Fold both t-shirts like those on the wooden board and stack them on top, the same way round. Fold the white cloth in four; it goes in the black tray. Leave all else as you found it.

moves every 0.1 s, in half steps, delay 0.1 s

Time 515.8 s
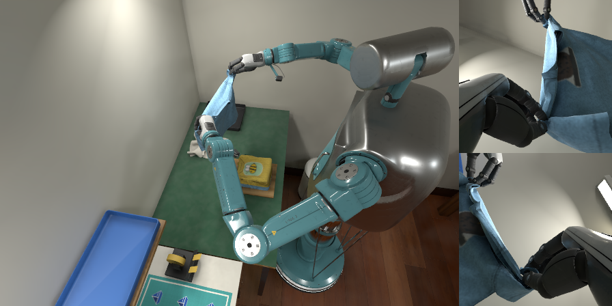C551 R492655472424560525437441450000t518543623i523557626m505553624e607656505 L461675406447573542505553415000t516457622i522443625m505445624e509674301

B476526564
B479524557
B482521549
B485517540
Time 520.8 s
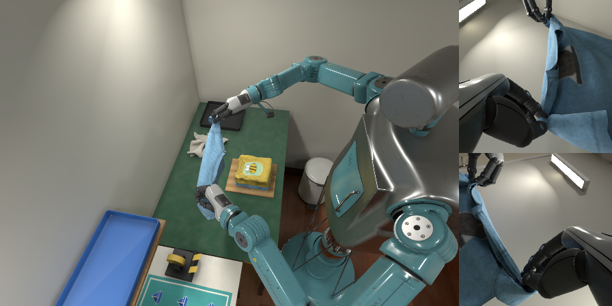C551 R480659411423563501451442435000t518543623i523557626m505553624e578657477 L469677339439575524532551420000t515457622i522443625m505445624e545674252

R534556491496504482500 L531534494494502486500
R532558493496504482500 L531536494494502486500
R532558493497502480500 L531536497494502486500
R532560493496502479500 L528538497494502486500
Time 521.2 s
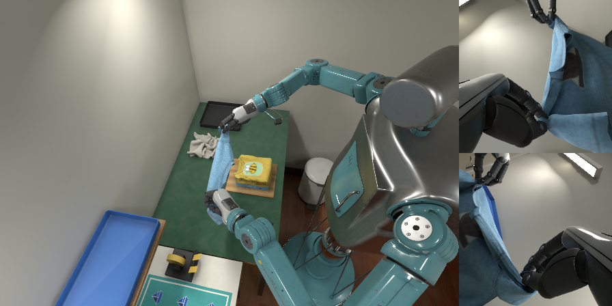C551 R488671409432573502442447438000t518543623i523557626m505553624e581661478 L476684338447582522535545418000t515457622i522443625m505445624e547674250

R530560493494504480500 L528538497494502486500
R530560493496504482500 L530540496494502486500
R530560493497504480500 L528542494494502486500
R530560493497506480500 L528542494494504489500
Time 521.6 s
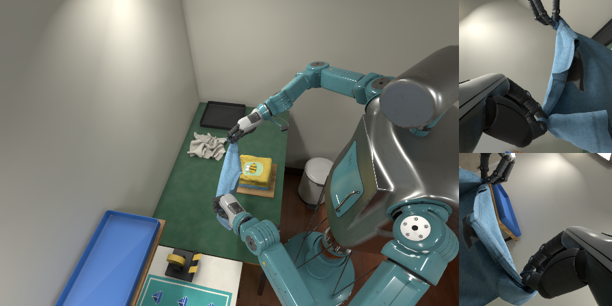C551 R495685408443582501434454441000t518543623i523557626m505553624e583665478 L483693337456588519538537415000t515457622i522443625m505445624e549675248

R528560491497504480500e504512499 L527544496494504489500
R528562491497504480500e504512499 L527544496494504486500
R527562493497506480500e506516497 L527546496494504486500
R527562493497506480500e504516496 L525546494494504486500
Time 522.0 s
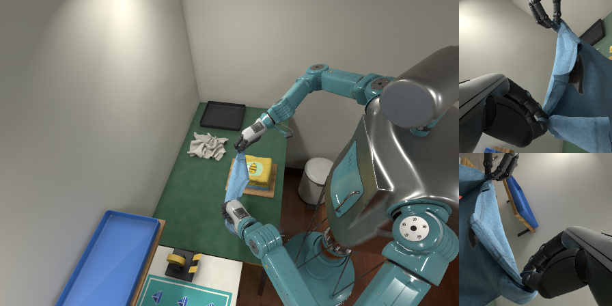C551 R501698406455589501426463445000t518543623i523557626m505553624e584668478 L489702336465592516539530413000t515457622i522443625m505445623e551676247

R527560493497504480500e506520494 L525548494494502486500
R525562494497504480500e506520494 L524550496493502487500
R523558494496504482500e504518493 L523546497494504489500
R520552494496504484500e503514494 L520540497496504490500
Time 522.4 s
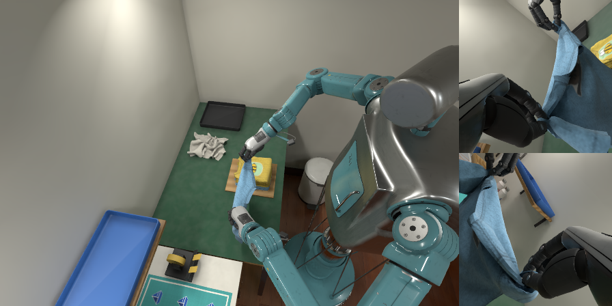C551 R507711405468595500419472448000t518543623i523557626m505553624e585672477 L494712335474596513540523411000t515457622i522443625m505445623e553677246

R517540494497504489500 L516534496496502490500
R513528496500502492500 L511524497
R506516497500500494500 L506512500
L501504501499502499500
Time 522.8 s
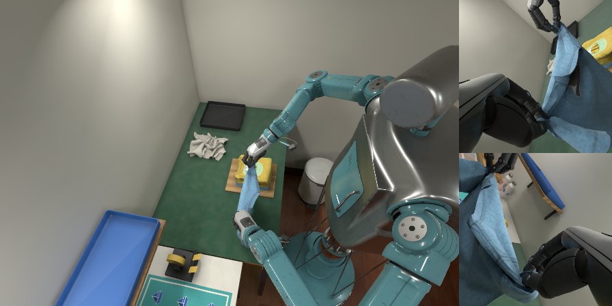C551 R510719404475597499416478450000t518543623i523557626m505553624e586675476 L498719334479597511539519410000t515457622i522443625m505445623e554678246

R500500500
L500498500500500500500
hold
hold
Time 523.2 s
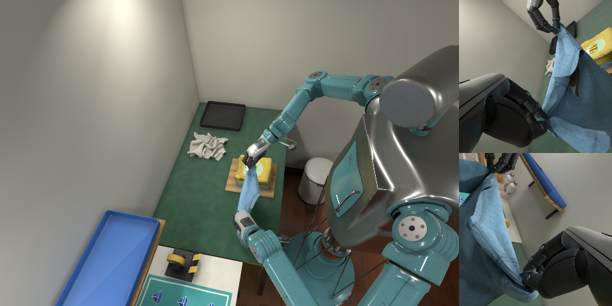C551 R510719404476597499416478450000t518543623i523557626m505553624e586675475 L498719334480597511539518410000t515457622i522443625m505445623e554678246

hold
hold
hold
R500502500 L500502500
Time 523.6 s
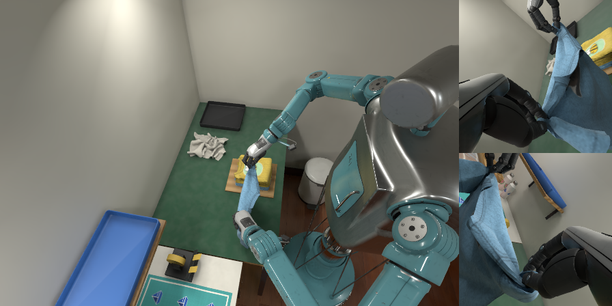C551 R510719404476597499416478450000t518543623i523557626m505553624e586675475 L498719334479597511539518410000t515457622i522443625m505445623e554678246

R500508500e504518499 L500510500e500512500
R500520500e506536497 L500520500e500524500
R500530500e506548497 L500530500e500536500
R500538500e504554496 L499538501e500542500
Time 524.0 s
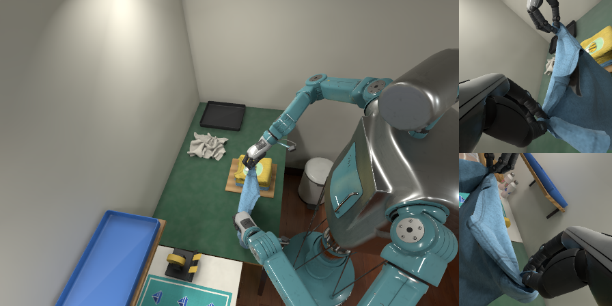C551 R510722404476597499416478450000t518543623i523557626m505553624e586678475 L498722334479597511539518410000t515457622i522443625m505445623e554681246

R500548500e504558496 L500548500e500548500
R500556500e506564494 L500556500e501552501
R500554500e504560496 L500552500e501550501
R500546500e503554497 L500546500e500546500
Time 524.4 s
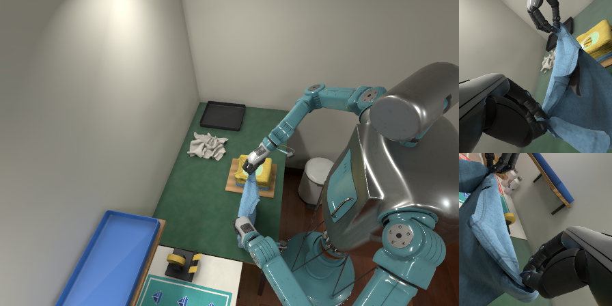C551 R510732404476597499416479450000t518543623i523557626m505553624e588690474 L498733334480597511539518410000t515457622i522443625m505445623e554691247

R500538500e500550500 L500540500e499542499
R500540500e499550499 L499540499e496544499
R500544500e499552499 L499542499e496546499
R500546500e499554499 L500546500e497548500
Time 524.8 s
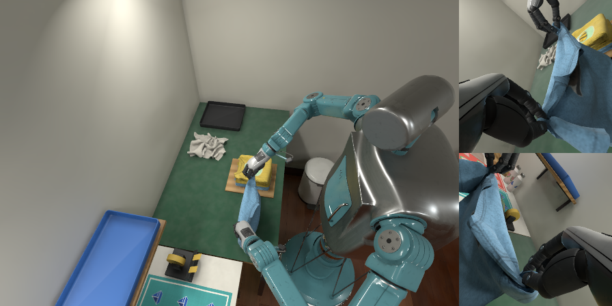C551 R510741404476597499416479450000t518543623i523557626m505553624e588701474 L497741334479597511539518410000t515457622i522443625m505445623e554700246

R500546500e500554500 L500546500e497548500
R500546500e499554499 L500546500e497546500
R500546500e500554497 L500546500e497546500
R500542500e499550499 L500544500e496544499
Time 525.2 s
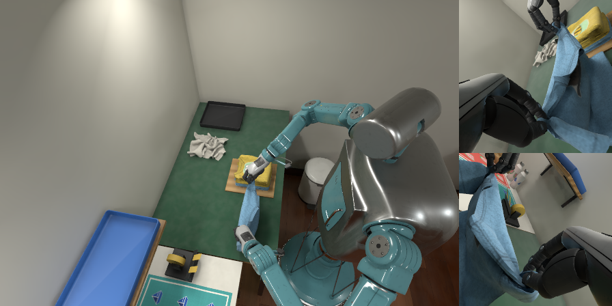C551 R510751404476597499416478450000t518543623i523557626m505553624e588713474 L497751334479597511539518410000t515457622i522443625m505445623e553710246

R500542500e499550499 L500542500e496544499
R499542501e499550499 L500542500e496544499
R500540500e497550500 L500540500e496544499
R500542500e497552500 L500542500e496544499
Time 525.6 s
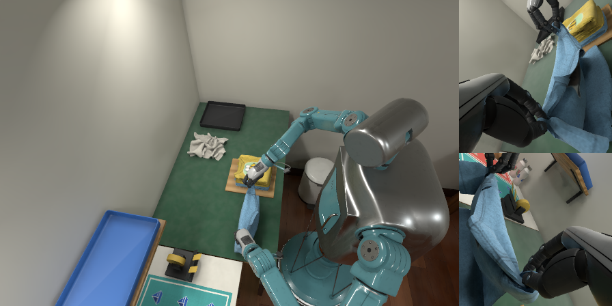C551 R510760404476597499416478450000t518543623i523557626m505553624e588724474 L497760335479597511539518410000t515457622i522443625m505445623e553719246

R500544500e499554499 L500544500e496544499
R500544500e499552499 L500544500e496544499
R500542500e499552499 L500542500e496544499
R500542500e499552499 L500540500e496544499
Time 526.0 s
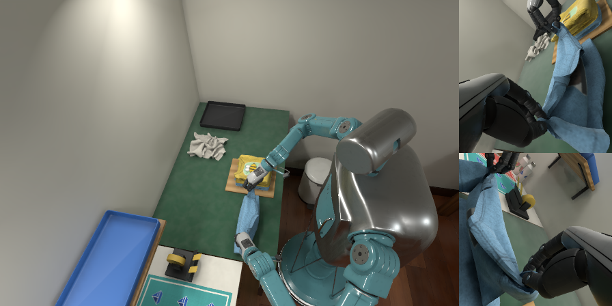C551 R510769404476597499416478450000t518543623i523557626m505553624e587735473 L497769335479597511539518410000t515457622i522443625m505445623e552729245

R500540500e499552499 L500538500e494542497
R500534500e497552500 L501534499e494540497
R500524500e496546499 L500524500e493536496
R501512499e497532497 L500514500e496522499
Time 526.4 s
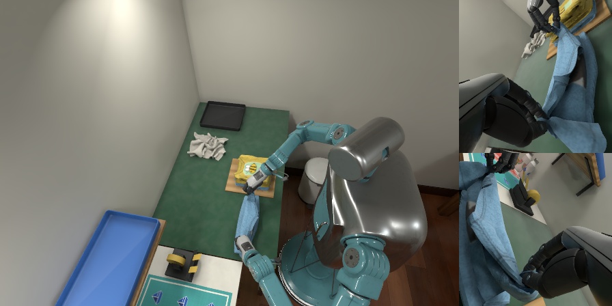C551 R510777404476597499416478450000t518543623i523557626m505553624e587745473 L498777334479597511539518410000t515457622i522443625m505445623e551738245

L500504500
hold
hold
hold
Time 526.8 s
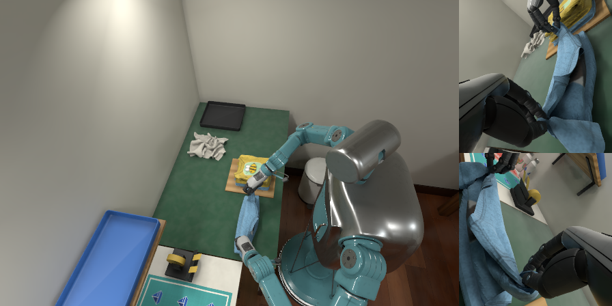C551 R511777404476597499416478450000t518543623i523557626m505553624e587749473 L498777334479597511539519410000t515457622i522443625m505445623e550740244

hold
hold
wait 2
R487504504500502500500 L487504501
R475506506499504499500 L476506504
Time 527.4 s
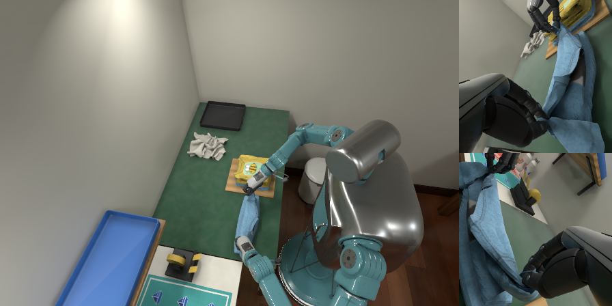C551 R511778404476597499416478450000t518543623i523557626m505553624e587749473 L498778334479597511539518410000t515457622i522443625m505445623e550740244

R460510509499506499500 L462510507500500497500
R452514509499508499500 L453514510
R449516509497510497500 L449516512500500497500
R449518512497508497500 L449518512500500497500
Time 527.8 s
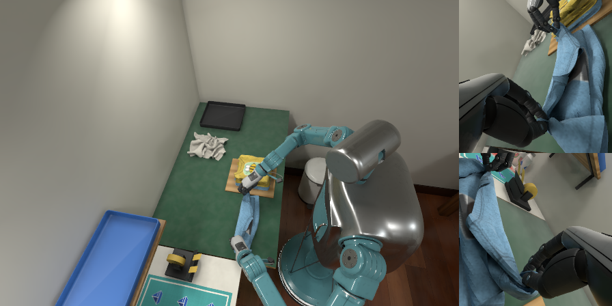C551 R503780405477597499414479454000t518543623i523556626m505553624e583750470 L490780336481598511539518410000t515457622i522443625m505445623e547742248

R449518512499508496500 L452518512499500496500
R451520510499510496500 L451518513499498496500
R451520510499510496500 L451520513499498496500
R449522512499510496500 L451524513499500496500
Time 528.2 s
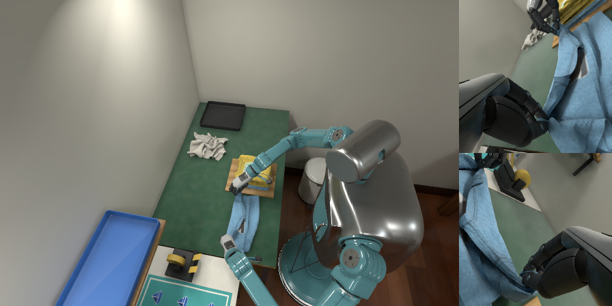C551 R493783407480598499410481460000t518543623i523556626m505553624e577752466 L480783338484598510540516410000t515457622i522443625m505445623e541744255

R452524512499510496500 L453524513497500497500
R458528512500510494500 L456526513496500496500
R466528509501508493500 L460526512494500494500
R473526507500506492500 L465526510494500494500
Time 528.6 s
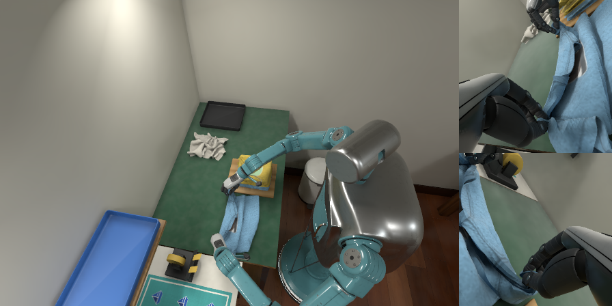C551 R483789410484599499407484466000t518543623i523556626m505553624e572753461 L470789341487599508540513409000t515457622i522443625m505445623e535746264

R482522504500504492500 L472522509496498496500
R487516504500504494500 L482516504496498496500
R494510503 L492510503
hold
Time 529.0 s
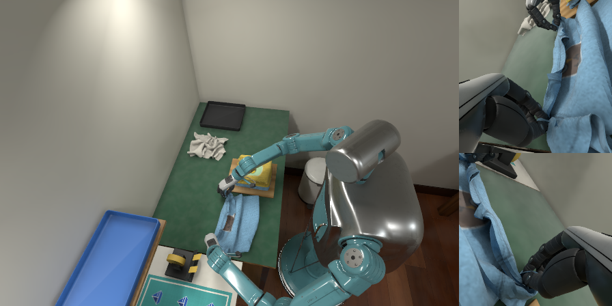C551 R479793411489599500405490470000t518543623i523556626m505553624e568752458 L465793342491600505541508409000t515457622i522443625m505445623e531746271

hold
hold
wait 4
Rt502528485i497477489 L499500499t502489496
R499500501t500517492i497485494m499496498 L497500500t501496499i499506498m500499501
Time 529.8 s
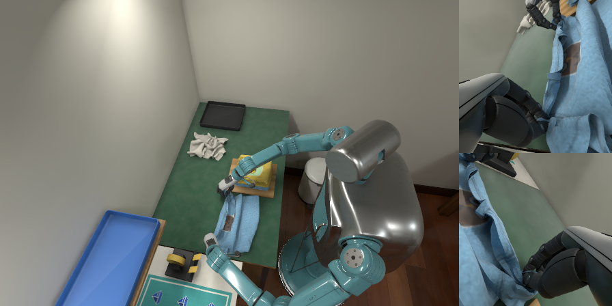C551 R478794411489599500405490470000t518543623i523556626m505553624e568753458 L464794343491600505541508409000t515457622i522443625m505445623e530746272

R497500500t498497500i499500499m499506501 L497498500t500507502i499498500m499494502
R497498500t498493502i500501500m499505502 L497498500t500510502i499497500
R497498500t498486502i500507500m500511502 L497498500t500516502i499491500m500490501
R497498500t498490502i500504500m500505501 Lt500507501i500497500m500498500
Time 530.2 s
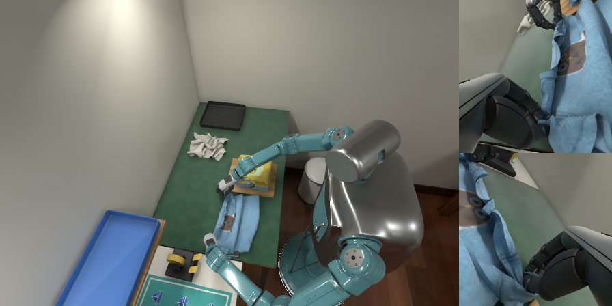C551 R478794411489599500405490470004t516539624i521558625m504558625e567752457 L464794342492600505542508409008t515464624i521441625m504440625e530746272

Rt499490500i500507500m500507500 L499498501t500507500i500494500m500495500
R497498500t500493500i500507500m500506500 L497500500t500505500i500495500m500495500
Rt500494500 L497500500
Rt501495500m500503500
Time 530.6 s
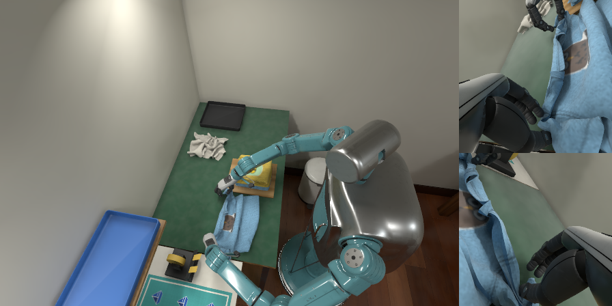C551 R477793411489599500405490470023t515528625i521566625m504566626e567752457 L463793343492600505541508409024t515473624i521433625m504433625e530745272

hold
hold
hold
hold
Rt499499500
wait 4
R499488499500496497500 L499488501500500497500
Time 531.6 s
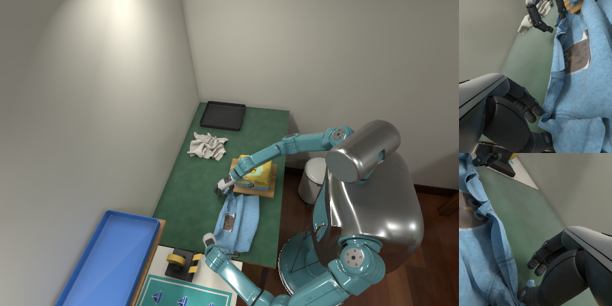C551 R477793411489599500405490470029t515524624i521568625m504568626e567752457 L463793343491600505541508409028t515475625i521432625m504432625e530745272

R496476499501490496500t499500500 L497474503
R491464497500484494500 L496462504499500496500
R490458496500480494500t500501500 L494458506499500493500
R487456493500478494500 L493456510500498494500
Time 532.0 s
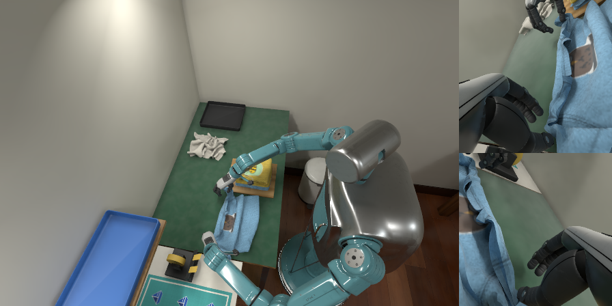C551 R477789411492600500407492464029t514524624i521568625m504568626e564749458 L463789343493600504542506409028t515475625i521432625m504432625e528744273

R486462489499478496500 L492460511500496497500
R484466485500478497500 L490464513500494497500
R483468483500478497500 L487468516500492497500
R482472482500480497500 L487474516500492497500
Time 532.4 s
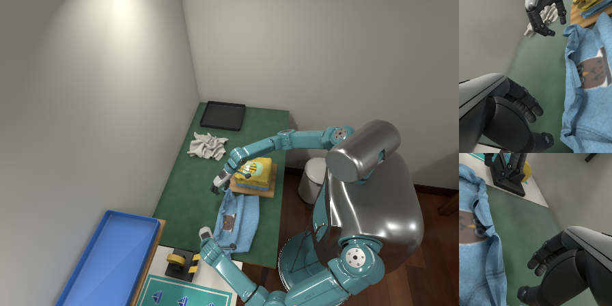C551 R474781408495600499414495450028t515525624i521568625m504568626e558744457 L461780345497600504544505410028t515475625i521432625m504432625e525740275

R482478482500482497500 L487478516500494497500
R484484485499486499500 L490486513499496499500
R489490489499490499500 L492490509499496499500
R494496494500494500500 L497496506
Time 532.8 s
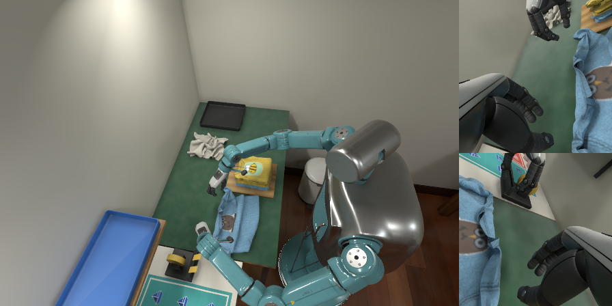C551 R470776405497600498421497439028t515525624i521568625m504568626e553740454 L459776348498600503548504412028t515475625i521432625m504432625e522738278

hold
L500500500
hold
hold
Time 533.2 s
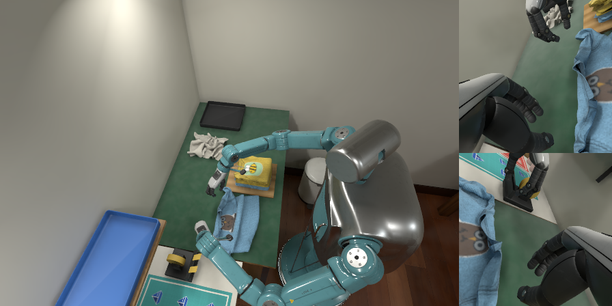C551 R470775404497600498423497436028t515525624i521568625m504568626e552739453 L458775349499600503549503413028t515475625i521432625m504432625e522737279

hold
hold
hold
hold
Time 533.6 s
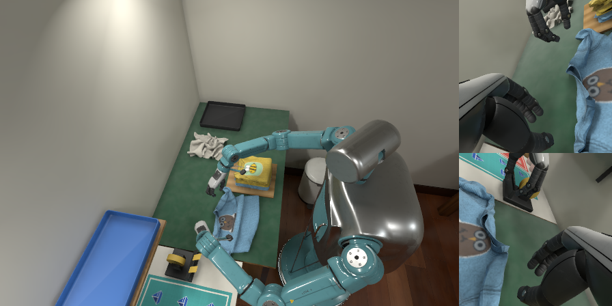C551 R470775404497600498423496436028t515525624i521568625m504568626e552739453 L458775349499600503549503413028t515475625i521432625m504432625e522737279

hold
hold
hold
hold
